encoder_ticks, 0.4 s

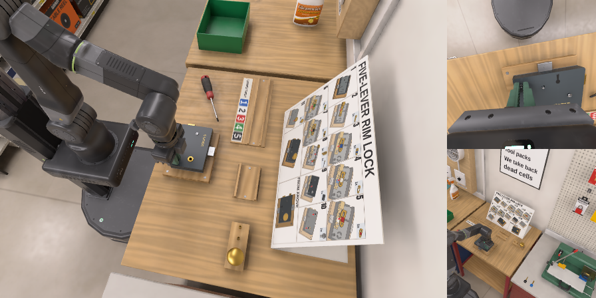R joints 3 17 97 0 65 3, 448 -84 956, 1 0 -100, 9 100 0, 7. Torso joints 367. Base. Camera 681 -397 1672, -12 46 -88, 98 18 -4
2077,2246,3150,2045,2792,2079,7,367,0,0,2048

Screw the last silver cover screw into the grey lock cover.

2078,2248,3148,2048,2797,2712,0,367,0,0,2048
